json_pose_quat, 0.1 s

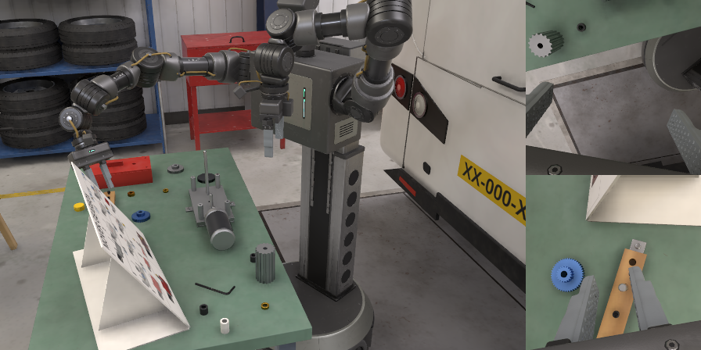R 718 -172 963, 0 53 -85, 100 -1 -1, 30. L 444 249 1147, 0 0 -100, -84 -54 0, 110. Base. Camera 1262 1070 1633, -62 -65 -45, -72 69 -1
{"right": {"position": [0.718, -0.172, 0.963], "rotation": [0.196, -0.685, -0.674, -0.194], "gripper": 0.030}, "left": {"position": [0.444, 0.249, 1.147], "rotation": [0.000, -0.877, 0.480, 0.002], "gripper": 0.110}, "base": [0.000, 0.000, 0.000]}

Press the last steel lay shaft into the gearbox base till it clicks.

{"right": {"position": [0.722, -0.174, 0.953], "rotation": [0.194, -0.678, -0.681, -0.195]}, "left": {"position": [0.443, 0.249, 1.147]}}
